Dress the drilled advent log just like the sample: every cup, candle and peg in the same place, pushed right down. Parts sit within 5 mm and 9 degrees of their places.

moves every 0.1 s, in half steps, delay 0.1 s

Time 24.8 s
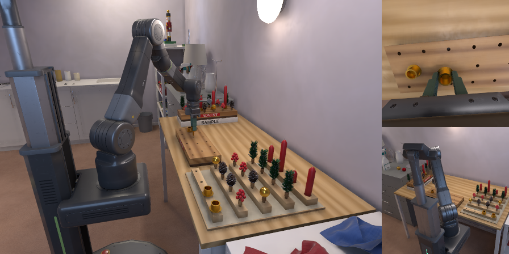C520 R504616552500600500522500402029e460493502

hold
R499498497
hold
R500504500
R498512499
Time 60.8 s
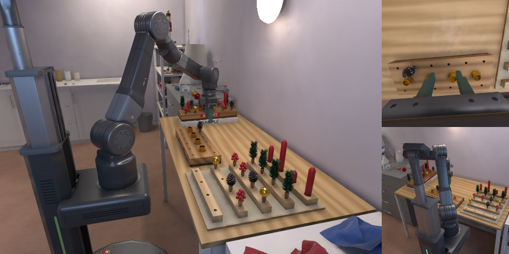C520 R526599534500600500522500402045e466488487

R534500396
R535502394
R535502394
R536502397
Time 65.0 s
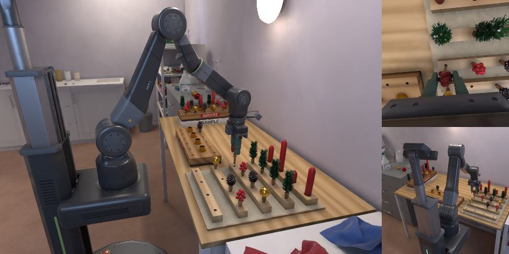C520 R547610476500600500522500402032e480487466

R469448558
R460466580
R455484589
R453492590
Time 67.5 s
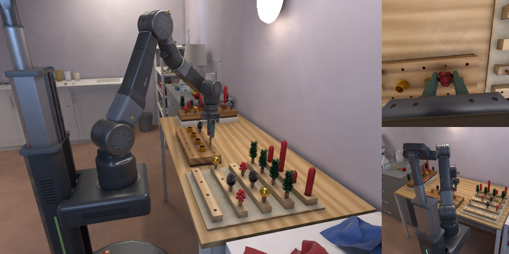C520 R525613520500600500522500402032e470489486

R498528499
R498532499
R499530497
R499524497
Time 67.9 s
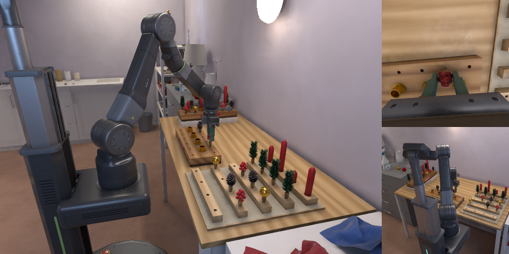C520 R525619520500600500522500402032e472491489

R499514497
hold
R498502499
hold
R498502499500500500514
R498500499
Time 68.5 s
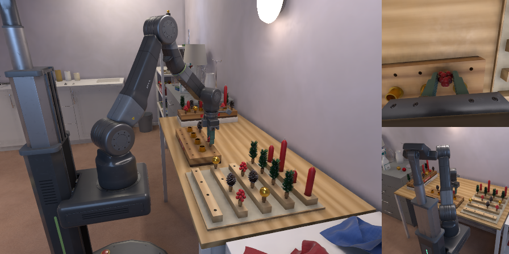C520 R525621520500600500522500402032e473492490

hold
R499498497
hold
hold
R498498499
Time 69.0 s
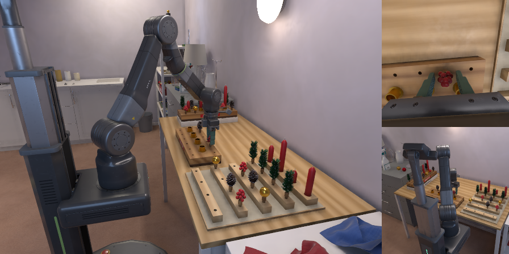C520 R525621520500600500522500402046e473492490

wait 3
R499484497
R499470497
R498452499
R500442496
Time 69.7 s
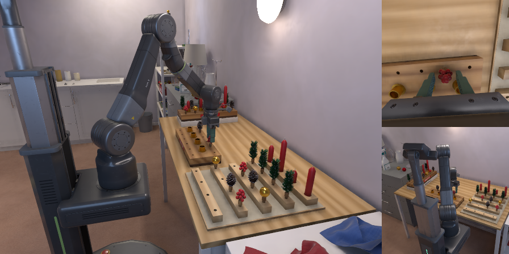C520 R525616520500600500522500402046e470490487

R504434482
R511434465
R523446440
R531464420
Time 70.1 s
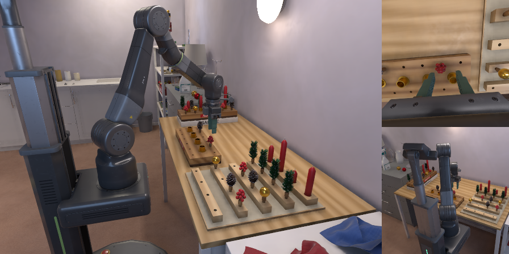C520 R528603513500600500522500402046e466484478

R535482408
R537494404
R537500404
R537500404
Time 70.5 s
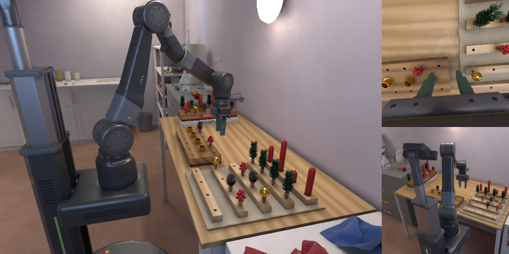C520 R537601491499600500522501402046e469483470

R537500404
R538500407
R538500407
R536502406
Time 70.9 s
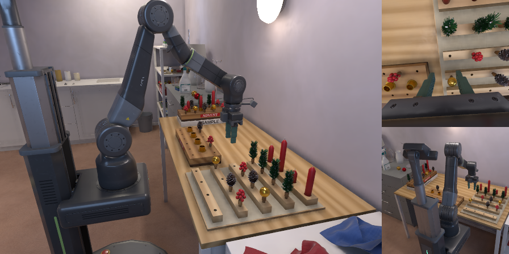C520 R544601473499600500522501402046e473483463

R532512413
R528520427
R521530445
R513536460
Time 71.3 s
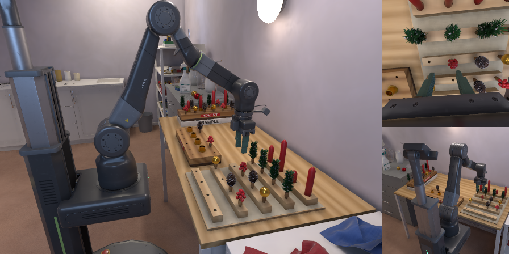C520 R550605457499600500522501402046e480486458

R506534479
R502524492
R499512497
hold
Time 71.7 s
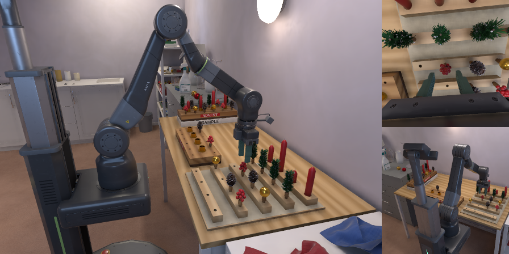C520 R552611454500600500522500402046e485488457

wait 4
R499500502
hold
R497498501
hold
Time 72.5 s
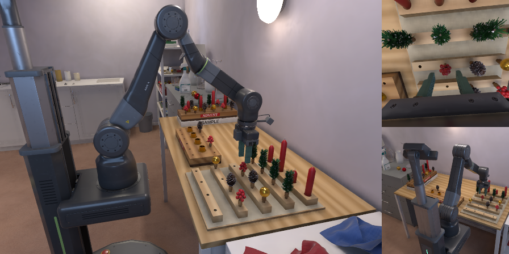C520 R552611454500600500522500402046e485488457

R497498501
R499502502500500500497
R498514499
R498530499
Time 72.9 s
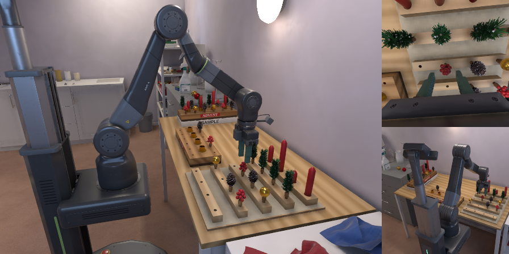C520 R552611455500600500522500402046e486489457

R498542499
R497546501501500498497
R497536501
R498524499500500500497
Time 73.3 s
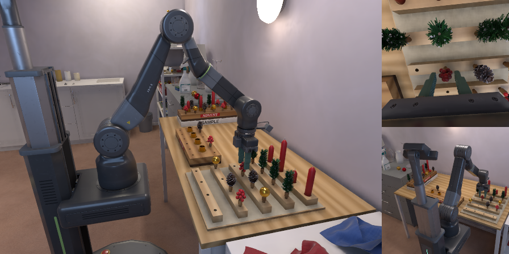C520 R552620455500600500522500402040e491492458

R498510499
R498502499500500500497
hold
R500500500500500500497
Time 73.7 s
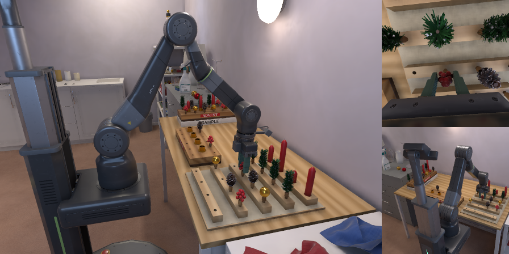C520 R551623454500600500522500402034e492493459

hold
R497500501500500500497
R497496501
R498484499
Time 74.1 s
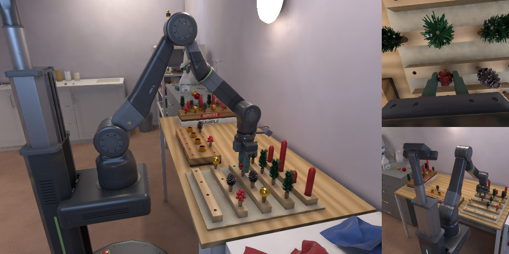C520 R552623455500600500522500402032e492493459

R498468499
R498448499
R496434504
R487430522
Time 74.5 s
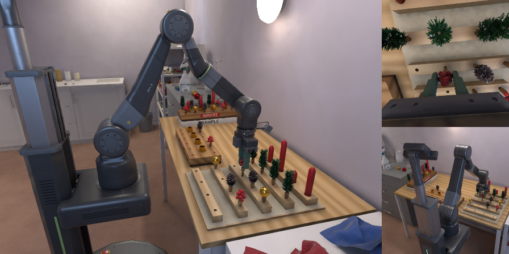C520 R551613455500600500522500402032e486489458

R475434546
R461448570
R450466587
R447478597
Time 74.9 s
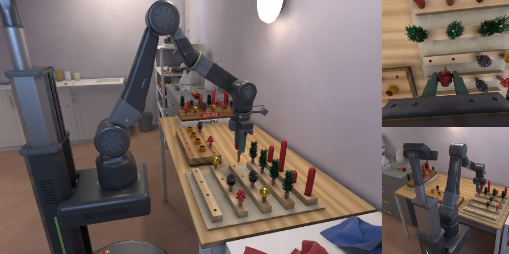C520 R545602466500600500522500402032e474483461

R446480598
R444482597
R444482597
R446480598
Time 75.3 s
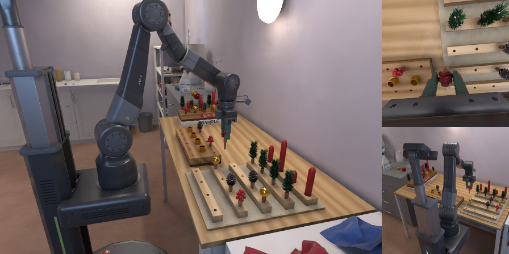C520 R534598487500600500522500402032e465481467

R446480598
R444484597
R444488597
R446492598
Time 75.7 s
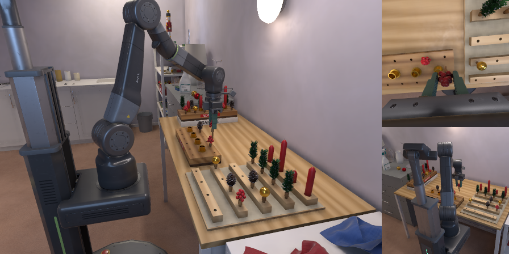C520 R522595508500600499522500402032e458480473

R446498598
R447506597
R447514597
R447516597
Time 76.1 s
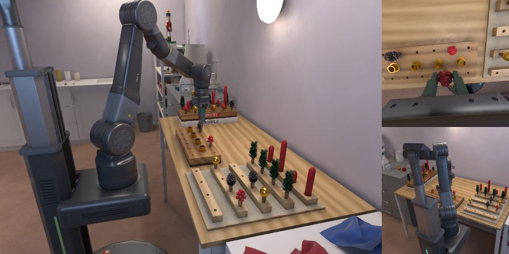C520 R511595529500600500522500402032e455482482

R447516597
R447514597
R447516597
R447516597
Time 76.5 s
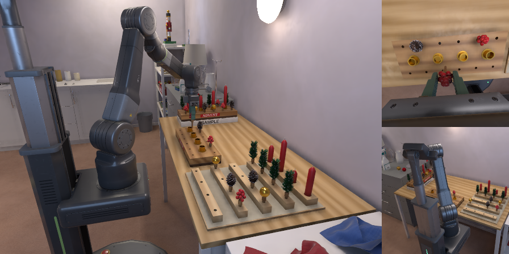C520 R500599551500600499522499402032e453487494

R446516594
R450518587
R457522577
R468530560
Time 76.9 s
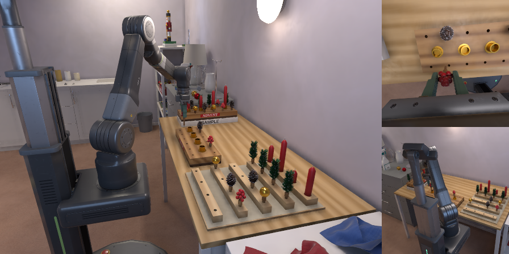C520 R489603571500600500522500402032e450493506

R477536542
R487534522
R494528508
R498514499
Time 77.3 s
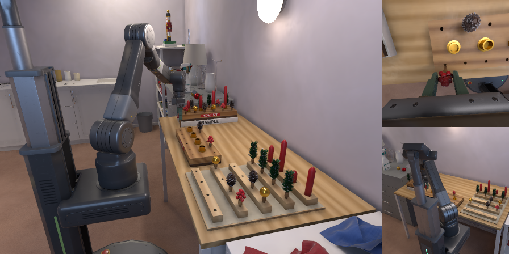C520 R485610579500600500522500402032e449498512

hold
R499498497
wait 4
R502498496
hold
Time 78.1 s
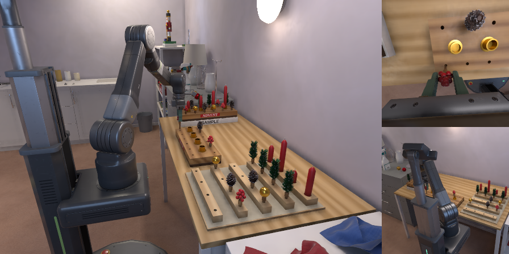C520 R484612579500600500522500402032e449498513

hold
hold
R498504499
R496512498
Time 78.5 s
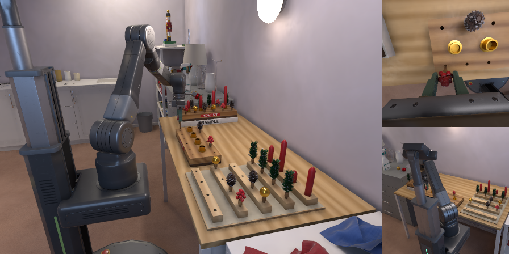C520 R485612579500600500522500402032e449498513

R497518496
R499522497
R500528500
R500532500
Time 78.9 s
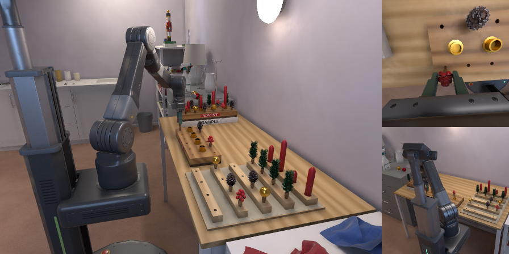C520 R484617579500600500522500402032e450500515

R499530497
R499524497
hold
hold
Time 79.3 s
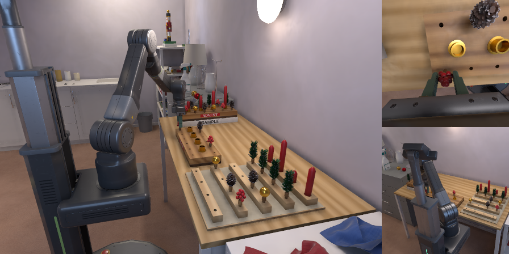C520 R484621579500600500522500402032e450502517

hold
R498500499500500500514
R498498499
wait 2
R501498498
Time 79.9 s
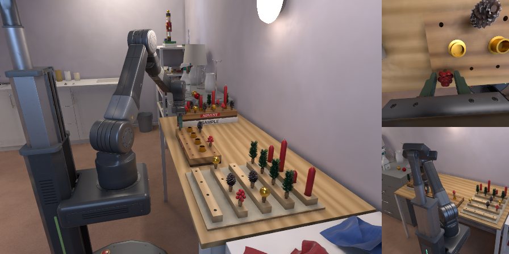C520 R484621579500600500522500402046e450502517

hold
hold
hold
R499484497
R499466497
